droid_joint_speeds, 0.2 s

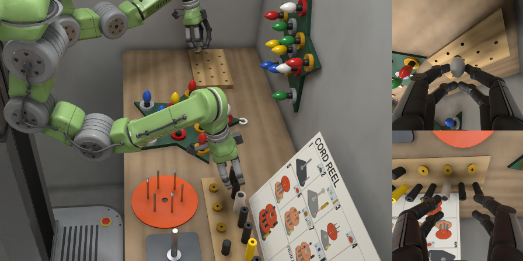R joints 11 -15 62 76 136 131 33, 541 -269 972, 34 0 -94, 0 100 0, 61, tips 18 -38 147, 18 38 147, -18 38 147, -18 -37 146. L joints 30 -6 75 42 64 -127 -106, 542 377 966, 28 -20 -94, 58 81 0, 23, tips 18 19 147, 18 -20 147, -18 -7 142, -18 8 143. Torso joints 733. Base. Camera 292 -1079 1879, 13 73 -67, 99 -12 6

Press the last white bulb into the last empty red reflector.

[0.00, 0.00, 0.00, 0.00, 0.00, 0.00, 0.00, 0.52, 0.000, 0.000, 0.000, 0.000, 0.000, 0.000, 0.000, 0.000, 0.000, 0.000, 0.000, 0.000, -0.37, -0.62, 0.56, 0.28, 0.06, -0.17, 0.52, 0.94, 0.000, 0.000, 0.000, 0.000, 0.000, 0.000, 0.000, 0.000, 0.000, 0.000, 0.000, 0.000, 0.000, 0.000, 0.000, 0.00]
